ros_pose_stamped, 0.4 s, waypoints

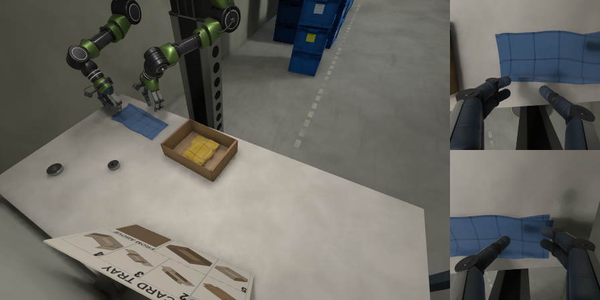R 434 -82 91, -3 -2 -100, 11 -99 2, 48, tips 0 -33 146, 12 32 147, -12 32 147. L 329 75 95, 19 1 -98, -9 -100 -3, 46, tips 0 32 146, 12 -31 146, -12 -31 147. Base. Camera 798 816 693, -54 -38 -76, -56 83 -2
right_pose: {position: {x: 0.4338, y: -0.0816, z: 0.0912}, orientation: {x: 0.998, y: 0.053, z: -0.015, w: 0.010}}
right_gripper: {position: 0.0479}
right_thumb: {thumb_x: 0.0000, thumb_y: -0.0328, thumb_z: 0.1455}
right_index: {index_x: 0.0115, index_y: 0.0322, index_z: 0.1465}
right_middle: {middle_x: -0.0115, middle_y: 0.0321, middle_z: 0.1465}
left_pose: {position: {x: 0.3287, y: 0.0748, z: 0.0950}, orientation: {x: -0.994, y: 0.044, z: -0.095, w: 0.009}}
left_gripper: {position: 0.0459}
left_thumb: {thumb_x: 0.0000, thumb_y: 0.0322, thumb_z: 0.1455}
left_index: {index_x: 0.0115, index_y: -0.0308, index_z: 0.1465}
left_middle: {middle_x: -0.0115, middle_y: -0.0309, middle_z: 0.1467}
base: {forward: 0.0000, left: 0.0000, turn_left: 0.000}

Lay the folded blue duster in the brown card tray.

right_pose: {position: {x: 0.4414, y: -0.0743, z: 0.0876}, orientation: {x: 0.999, y: 0.003, z: -0.034, w: 0.001}}
right_gripper: {position: 0.0482}
right_thumb: {thumb_x: 0.0000, thumb_y: -0.0323, thumb_z: 0.1456}
right_index: {index_x: 0.0115, index_y: 0.0325, index_z: 0.1465}
right_middle: {middle_x: -0.0115, middle_y: 0.0325, middle_z: 0.1465}
left_pose: {position: {x: 0.3308, y: 0.0703, z: 0.0924}, orientation: {x: -0.996, y: -0.006, z: -0.086, w: -0.003}}
left_thumb: {thumb_x: 0.0000, thumb_y: 0.0321, thumb_z: 0.1455}
left_index: {index_x: 0.0115, index_y: -0.0311, index_z: 0.1465}
base: {forward: 0.0001, left: -0.0001, turn_left: 0.000}
